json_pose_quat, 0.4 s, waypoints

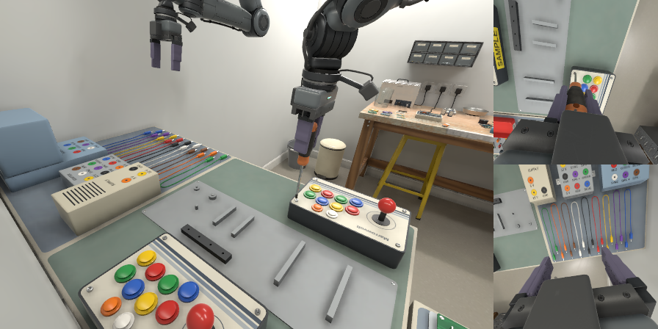R 275 -289 325, 17 0 -99, 0 -100 0, 94. L 306 234 209, -3 -6 -100, -100 3 3, 32. Base. Camera 753 401 400, -71 -52 -48, -60 80 4
{"right": {"position": [0.275, -0.289, 0.325], "rotation": [0.000, -0.996, -0.001, -0.085], "gripper": 0.094}, "left": {"position": [0.306, 0.234, 0.209], "rotation": [0.032, 0.695, -0.718, 0.009], "gripper": 0.032}, "base": [0.000, 0.000, 0.000]}

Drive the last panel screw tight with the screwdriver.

{"right": {"position": [0.275, -0.290, 0.325]}, "left": {"position": [0.304, 0.235, 0.211], "rotation": [0.025, 0.707, -0.707, 0.008], "gripper": 0.023}}
